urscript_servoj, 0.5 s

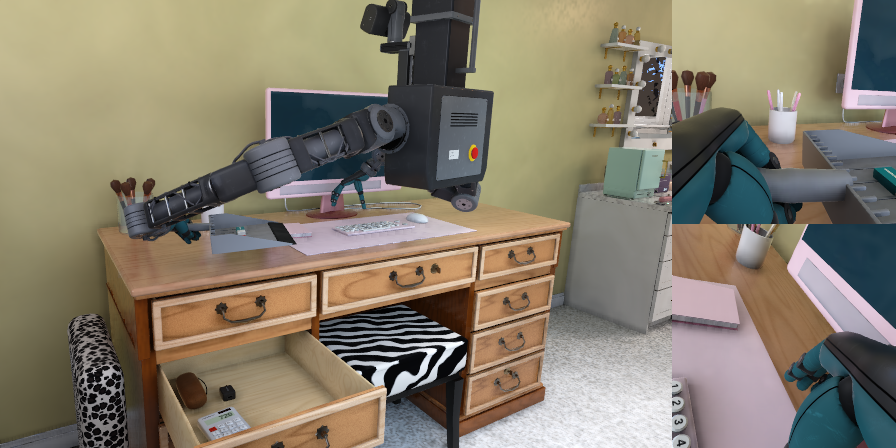R joints 11 38 -22 129 42 -78 16, 441 -139 909, -4 13 -99, 86 51 3, 96, tips 15 -12 123, 21 106 124, 4 106 125, -13 107 122. L joints -24 78 3 69 164 -74 -68, 406 533 910, 0 -74 -67, -87 33 -37, 0, tips 12 -40 121, 21 -44 123, 4 -47 123, -12 -43 119. Torso joints 416. Base. Camera -759 1232 1250, 66 -72 -22, -73 -68 3
servoj([0.1941, 0.6649, -0.3872, 2.2586, 0.7415, -1.3537, 0.2707]) # right
rq_move(0) # right
set_thumb([0.015, -0.012, 0.123]) # right
set_index([0.021, 0.106, 0.124]) # right
set_middle([0.004, 0.106, 0.125]) # right
set_ring([-0.013, 0.107, 0.122]) # right
servoj([-0.4204, 1.3577, 0.0519, 1.2001, 2.8631, -1.2916, -1.1880]) # left
rq_move(255) # left
set_thumb([0.012, -0.040, 0.121]) # left
set_index([0.021, -0.044, 0.123]) # left
set_middle([0.004, -0.047, 0.123]) # left
set_ring([-0.012, -0.043, 0.119]) # left
set_torso([0.416])
set_base([0.000, 0.000, 0.0000])

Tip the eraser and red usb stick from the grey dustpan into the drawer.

servoj([0.1956, 0.6643, -0.3882, 2.2592, 0.7405, -1.3558, 0.2718]) # right
servoj([-0.8399, 1.1900, 0.5569, 1.3384, 2.7407, -1.2425, -1.1014]) # left
set_thumb([0.022, -0.065, 0.110]) # left
set_index([0.018, -0.027, 0.113]) # left
set_middle([0.005, -0.043, 0.120]) # left
set_base([0.000, 0.000, -0.0004])
